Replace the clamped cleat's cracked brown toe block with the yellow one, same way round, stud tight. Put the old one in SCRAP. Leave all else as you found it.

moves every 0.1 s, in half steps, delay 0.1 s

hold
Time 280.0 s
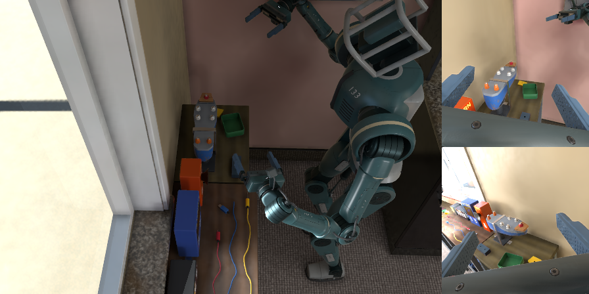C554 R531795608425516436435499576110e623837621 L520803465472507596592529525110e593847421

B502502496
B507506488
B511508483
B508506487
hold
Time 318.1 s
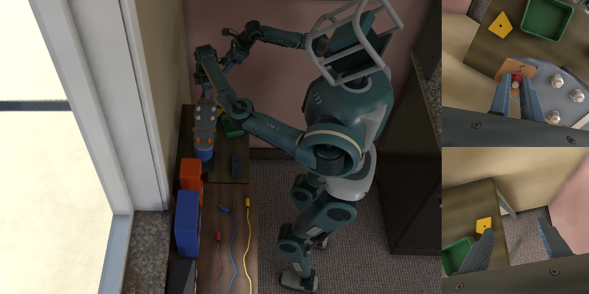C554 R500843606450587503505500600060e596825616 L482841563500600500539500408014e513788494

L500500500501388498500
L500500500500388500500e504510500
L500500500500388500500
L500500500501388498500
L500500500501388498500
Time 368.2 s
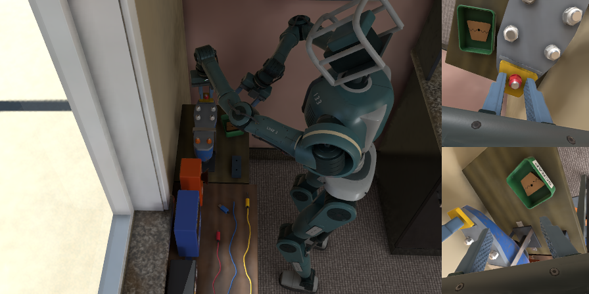C554 R515842554450587503583549472067e575804619 L482842563500600500401500486026e515794495

hold
hold
L500500500500502500474
hold
hold
hold
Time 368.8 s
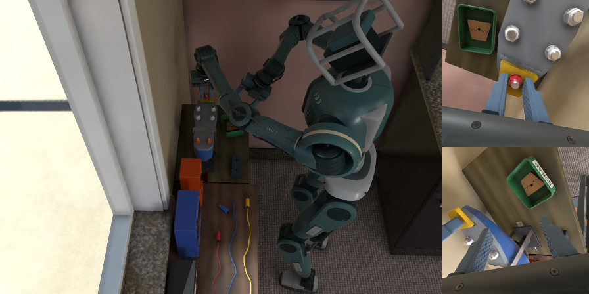C554 R515842554450587503583549472067e575804619 L482842563500600500401500485018e515794496

hold
hold
L500500500500504500500
L500500500500532500500
L500500500498562499500
L500500500498588499500
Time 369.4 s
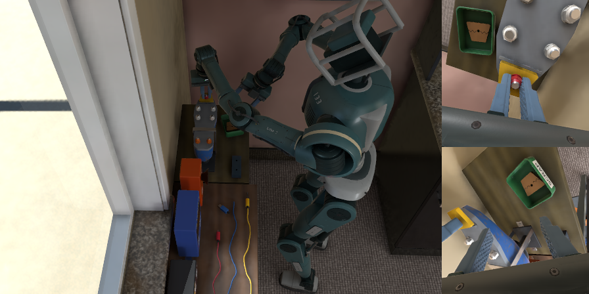C554 R515842554450587503583549472067e575804619 L482842563500600500400500495014e515794496

L500500500500604500500
L500500500500612500500
L500500500500612500500
L498500499499610502500
L498500499499610502500
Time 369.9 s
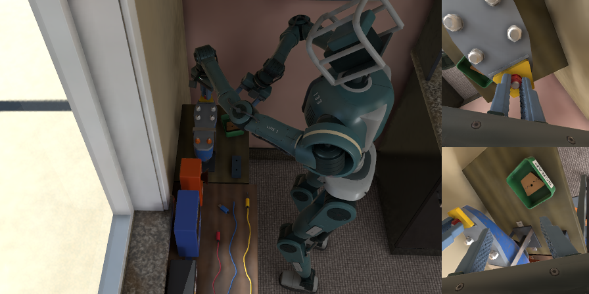C554 R515842554450587504583549472067e575804619 L482842563500600500437500578014e515792496

L498500499499612502500
L500500500501612503500
L500500500501610503500
L499500502500612500500e503502499
L499500502500612500500
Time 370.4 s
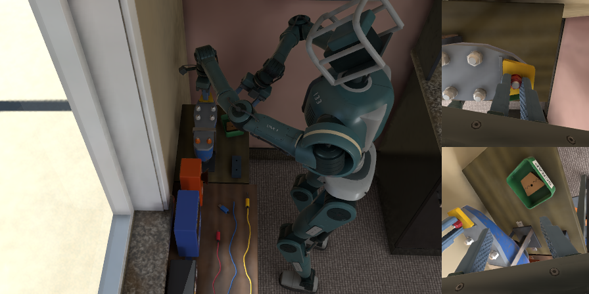C554 R515842554450587503583549472067e575804619 L482842563500600500535500594014e514791495

L499500502499612502500
L499500502499610502500
L499500502500610500500
L499500502500596500500
L499500502502580501500
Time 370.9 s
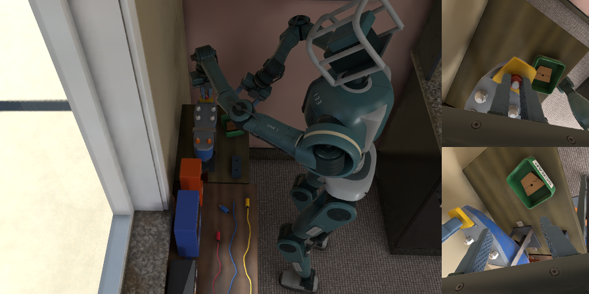C554 R515842554450587504583549472067e575804619 L482842563500600500598500518014e514790495

L499500502502558501500
L499500502500538500500
L499500502499530502500
L499500502501530503500
L499500502502532501500
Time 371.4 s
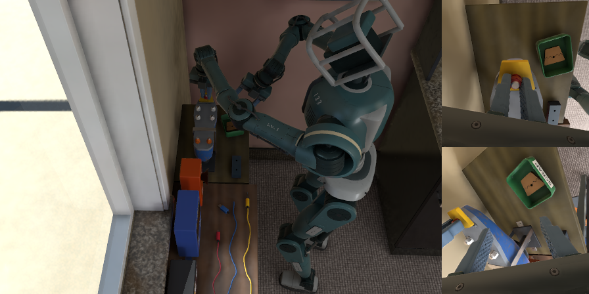C554 R515842554450587504583549472067e575804619 L482842563500600500594500467014e513790495

L499500502500532500500
L499500502500532500500
L499500502500532500500
L500500500502534501500
L500500500502534501500
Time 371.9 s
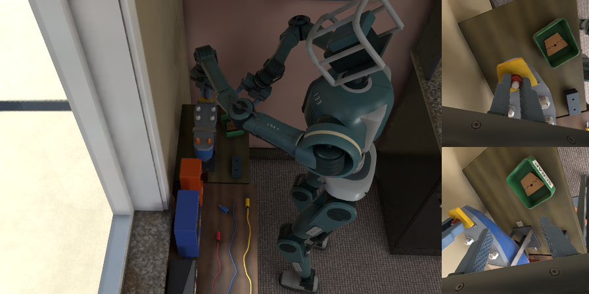C554 R515842554450587503583549472067e575804619 L482842563500600500581500441014e513789495

L500500500500534500500
L500500500500532500500
L500500500500526500500
L500500500500518500500
L500500500499514502500
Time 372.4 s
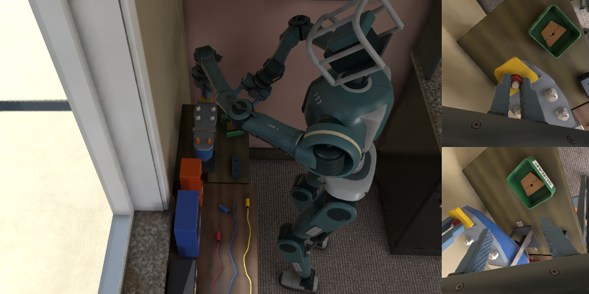C554 R515842554450587503583549472067e575804619 L482842563500600500561500421014e513789494

L500500500499512502500
L500500500500514500500
L500500500500514500500
L500500500500514500500
L500500500500514500500
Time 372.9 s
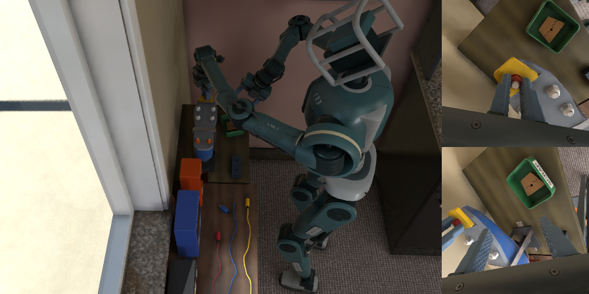C554 R515842554450587503583549472067e575804619 L482842563500600500553500415014e513789494

L500500500500514500500
L500500500500514500500
L502500501500514500500
L502500501500514500500
L502500501500516500500
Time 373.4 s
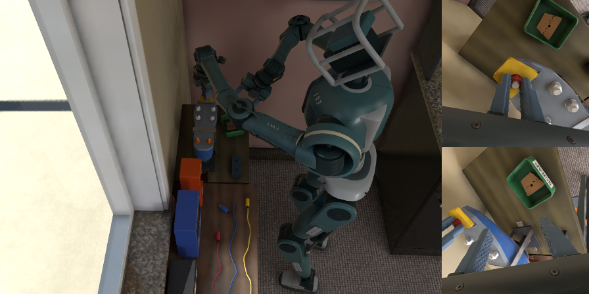C554 R515842554450587503583549472067e575804619 L482842563500600500545500411015e513789495

L500500500500516500500
L500500500500514500500
L500500500500514500500
L500500500500500500500
hold
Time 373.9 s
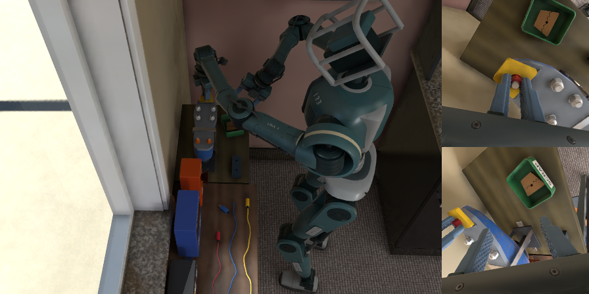C554 R515842554450587503583549472067e575804619 L482842563500600500536500407015e513788495

hold
hold
hold
L500500500500500500514
hold
hold
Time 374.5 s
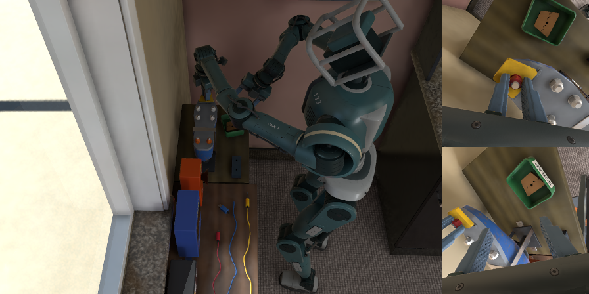C554 R515842554450587503583549472067e575804619 L482842563500600500538500407022e513788495

hold
L500500500500500500516
L500494500
L500482500500500500533
L505466496505500503500
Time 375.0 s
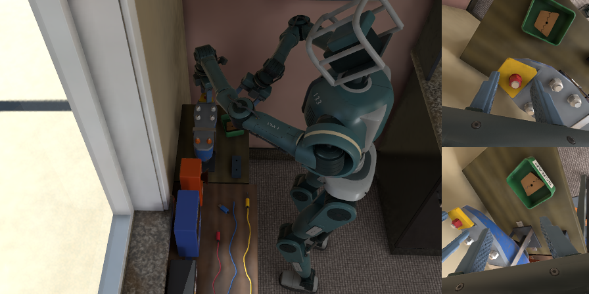C554 R515842554450587503583549472067e575804619 L482841563500600500538500407049e513788495

L511450490510500506500
L516448482516500513500
L522458476522500517500
L529466473524500518500
L531468475522502517500
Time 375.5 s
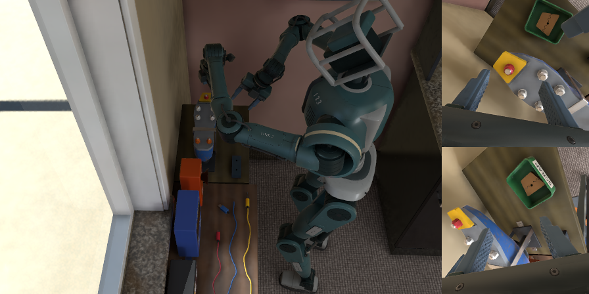C554 R515842554450587503583549472067e575804619 L486830559489598514537517409070e504787480

L527472480519502515500
L519482486514500511500
L512490493508500505500
L507496497
hold
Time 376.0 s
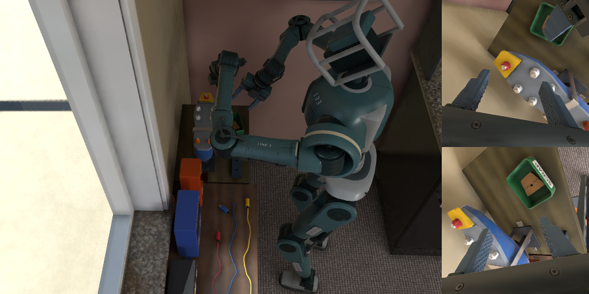C554 R515842554450587503583549472067e575804619 L491824555479594527534533412070e499789466

hold
hold
L500500500
hold
hold
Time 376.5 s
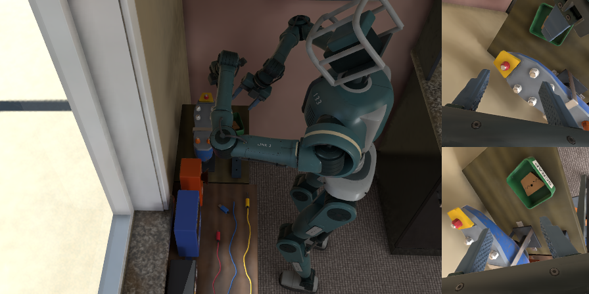C554 R515842554450587503583549472067e575804619 L491824554480594527534533412070e499789466

hold
hold
hold
hold
hold
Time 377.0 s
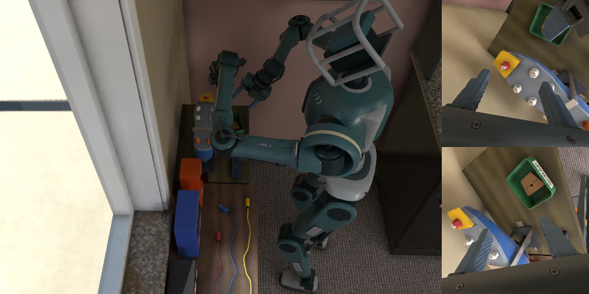C554 R515842554450587503583549472067e575804619 L491824554480594527534533412070e499789466

done
